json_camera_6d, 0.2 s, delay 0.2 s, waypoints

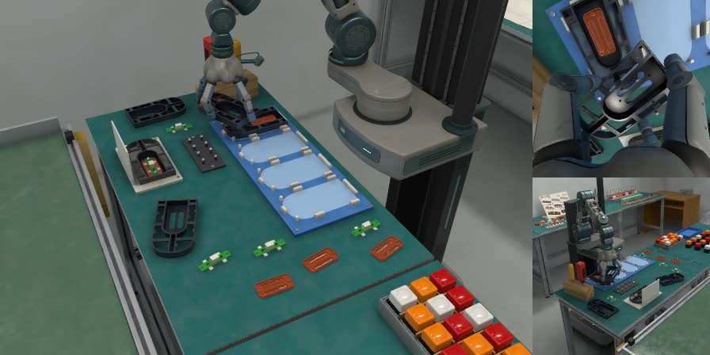R -114 -201 1495, 0 78 62, -64 48 -60, 92, tips 0 -56 157, 98 0 156, 0 55 157, -102 0 153. Base. Camera 1675, -1 -78 -62
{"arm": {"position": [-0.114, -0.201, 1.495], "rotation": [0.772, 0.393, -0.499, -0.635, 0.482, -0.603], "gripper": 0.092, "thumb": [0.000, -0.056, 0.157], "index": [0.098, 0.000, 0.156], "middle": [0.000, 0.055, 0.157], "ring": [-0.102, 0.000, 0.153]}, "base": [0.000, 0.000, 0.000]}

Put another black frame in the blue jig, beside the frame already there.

{"arm": {"position": [-0.044, -0.177, 1.463], "rotation": [0.997, 0.034, -0.063, -0.070, 0.621, -0.780], "gripper": 0.078, "thumb": [0.000, -0.043, 0.155], "index": [0.097, 0.000, 0.156], "middle": [0.000, 0.034, 0.153], "ring": [-0.099, 0.000, 0.155]}, "base": [0.000, 0.000, 0.000]}
